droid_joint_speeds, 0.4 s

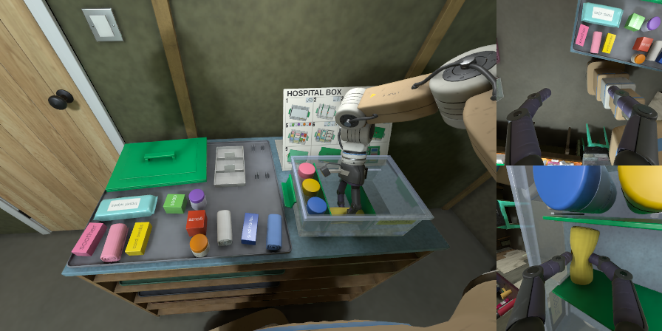R joints 100 37 -139 73 -70 43 137, 311 -394 76, -48 16 -86, 82 -26 -51, 22, tips 0 -19 146, 0 19 147. L joints 155 31 -139 95 -82 49 -137, 368 349 384, 0 0 -100, 0 -100 0, 91, tips 0 54 146, 0 -53 147. Torso joints 528. Base. Head -18 46. Camera 97 -26 599, 66 -21 -72, -31 -95 0

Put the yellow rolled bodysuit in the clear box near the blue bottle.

[-0.29, -0.04, 0.16, -0.24, -0.01, -0.10, -0.10, 0.85, 0.000, 0.000, 0.000, 0.000, 0.000, 0.000, 0.00, 0.00, 0.00, 0.00, 0.00, 0.00, 0.00, 0.27, 0.000, 0.000, 0.000, 0.000, 0.000, 0.000, -0.001, 0.000, 0.000, 0.000, 0.00, 0.00]
